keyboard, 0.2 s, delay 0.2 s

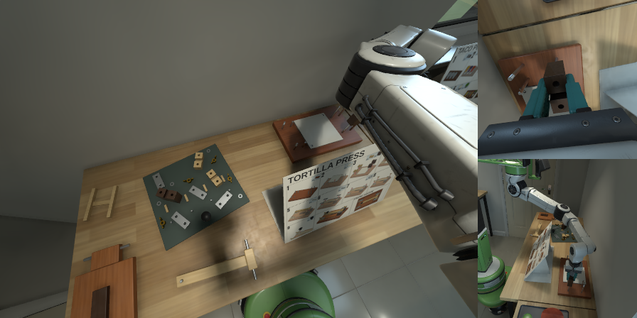R 499 469 446, 0 100 0, 31 0 -95, 30. Base. Head -17 63. Camera 620, 0 89 45, 100 0 0

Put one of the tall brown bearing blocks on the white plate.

> f20 s1 x10
